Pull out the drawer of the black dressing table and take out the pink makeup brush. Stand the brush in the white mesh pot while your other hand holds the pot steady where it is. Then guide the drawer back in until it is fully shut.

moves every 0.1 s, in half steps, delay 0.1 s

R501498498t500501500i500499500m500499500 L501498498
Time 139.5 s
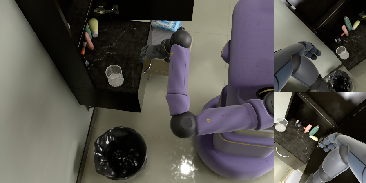C565 R525784509499600500401499517083t517489604i526592607m507592607e596777551 L496786416501600500599499483083t517511604i526408607m507408607e519758338

R499508490501500503500t500511501i500488500m500488500 L494508499506498501500
R493524476501500507500 L479524500518494501500
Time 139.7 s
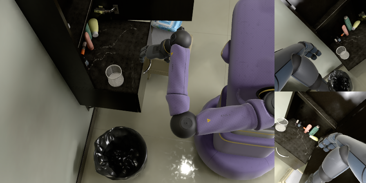C565 R525784509499600500402499517083t517490604i526591607m507591607e596777551 L496786416501600500599499483083t517511604i526408607m507408607e519758338

R484550463497504514500t500515501i500489500m500489500 L462544499530490503500
R476576457493508521500t500513500i500489500m500489500 L448558503541486504500
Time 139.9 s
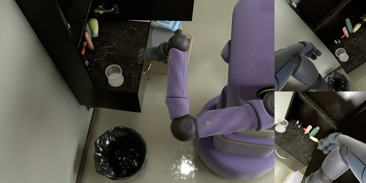C565 R523788506495600500402496518067t517499605i526582607m507582607e596779550 L492790417500600509599501486083t517511604i526408607m507408607e519761336

R471592466485518531500t500513500i500488500m500488500 L443564503545484505500
R470598481478528540500t500512500i500488500m500488500 L443564503545484505500
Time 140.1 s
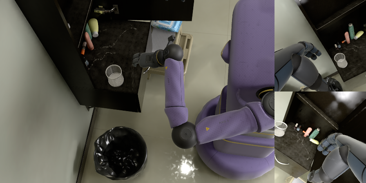C565 R519800501483598495404485525049t517509606i526574607m507574607e599786549 L484799418497596529600505494083t517511604i526408607m507408607e521772330

R470602492477530542500t500505500i500489500m500489500 L445564504544484504500
R469600499479530541500t500503500i500495500m500495500 L445564504544486504500e520566484
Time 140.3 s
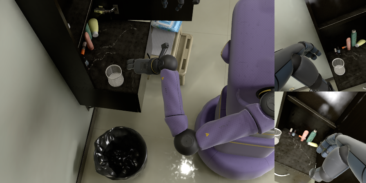C565 R516809499471595490409476534039t517514606i526568607m507568607e601790549 L480804419494591540600506499083t517511604i526408607m507408607e522777328

R468604496488530539500t500502500i500496500m500496500 L444566506545484505500e522566489
R468606487502524533500t500503500 L442566506545484505500
